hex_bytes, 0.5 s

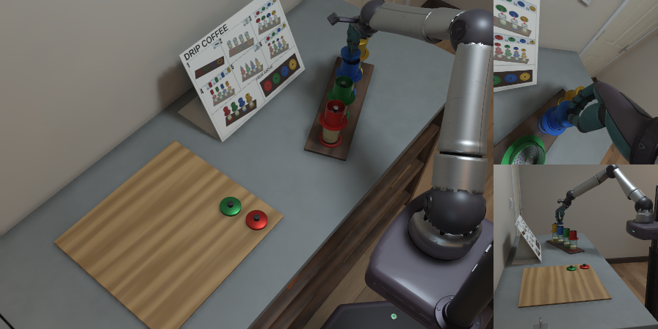R 320 1114 1276, 0 100 0, 4 0 100, 5, tips 15 35 124, 24 59 126, 6 51 124, -10 43 56, -22 42 51. Base. Camera 2180, 0 80 60, 100 0 0

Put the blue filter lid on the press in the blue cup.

7F680883380A80080CFFF800800800800800800801814808800800800800800800800800800
